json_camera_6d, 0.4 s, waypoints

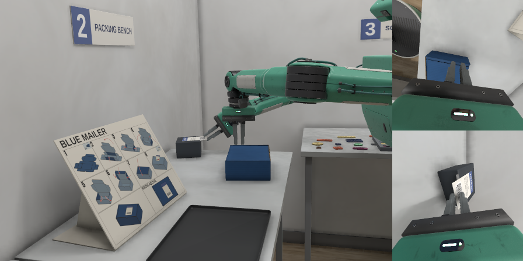R 52 28 1805, -81 56 14, -58 -80 -13, 12. L 150 36 1370, 4 98 18, -99 1 13, 12. Base. Camera 449, -4 -98 -19
{"right": {"position": [0.052, 0.028, 1.805], "rotation": [-0.036, 0.190, -0.981, -0.579, -0.804, -0.134], "gripper": 0.012}, "left": {"position": [0.150, 0.036, 1.370], "rotation": [-0.127, 0.188, -0.974, -0.991, 0.013, 0.132], "gripper": 0.012}, "base": [0.000, 0.000, 0.000]}

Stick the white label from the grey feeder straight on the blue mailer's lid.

{"right": {"position": [0.049, 0.021, 1.803], "rotation": [-0.035, 0.190, -0.981, -0.574, -0.807, -0.136], "gripper": 0.000}, "left": {"position": [0.149, 0.037, 1.370], "rotation": [-0.129, 0.187, -0.974, -0.991, 0.014, 0.134], "gripper": 0.012}, "base": [0.000, 0.000, 0.000]}
